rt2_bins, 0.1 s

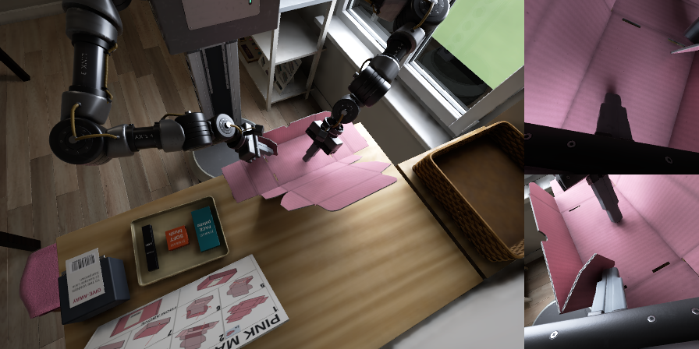R 441 10 45, 21 69 -69, 96 -29 0, 0. L 501 130 18, 10 -49 -87, -98 -19 -1, 0. Base. Camera 796 -209 720, -38 22 -90, 42 91 4

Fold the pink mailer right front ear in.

0 123 135 128 127 128 131 255 128 128 128 128 128 128 255 128 128 128
